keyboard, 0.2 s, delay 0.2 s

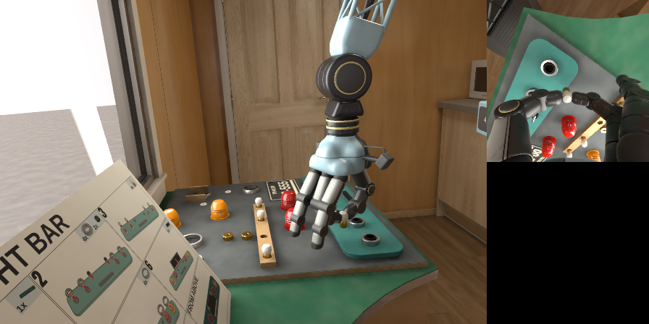R 174 304 629, -1 100 -1, -85 -1 -52, 12, tips 0 -20 157, 30 95 176, 0 15 159, -30 98 175. Base. Camera 381, -2 26 97, 100 9 0

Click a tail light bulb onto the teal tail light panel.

> d12 f4 s4 x12 ring 0 -1 1
